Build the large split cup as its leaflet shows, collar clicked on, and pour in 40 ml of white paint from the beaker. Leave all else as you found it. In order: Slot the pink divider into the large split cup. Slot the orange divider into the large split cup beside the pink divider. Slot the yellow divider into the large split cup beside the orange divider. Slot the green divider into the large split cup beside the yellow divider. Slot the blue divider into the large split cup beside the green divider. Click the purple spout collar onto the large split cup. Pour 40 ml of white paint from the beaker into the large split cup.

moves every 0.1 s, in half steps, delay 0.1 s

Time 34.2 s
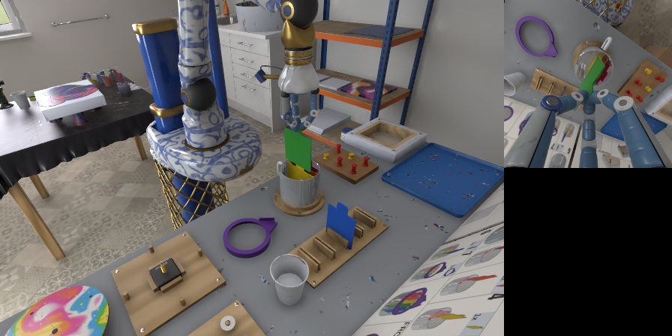C535 R524580410501600500580500559000t500493646i505505645m495505646e468496464

hold
hold
R500512500499498503500
R500522500498498505500
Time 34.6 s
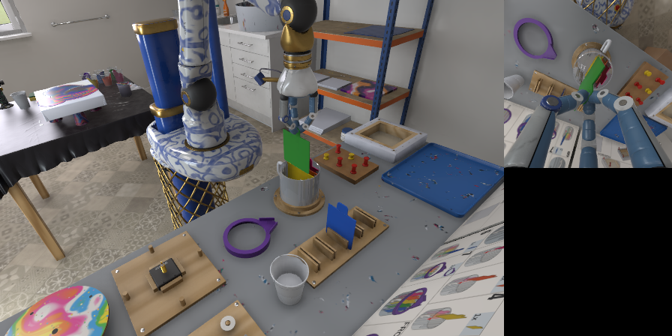C535 R524581410500600500580500559000t500493646i505505645m495505646e468496463

R502526499
R500526500
R498532501
R500540500
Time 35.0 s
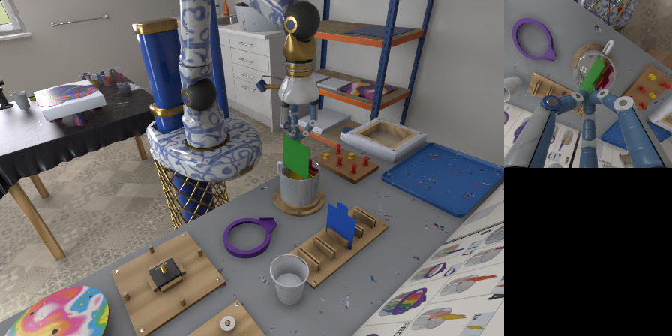C535 R524586410498600499580502560000t500493646i505505645m495505646e470496462

R500552500
R500562500
R500560500
R500550500
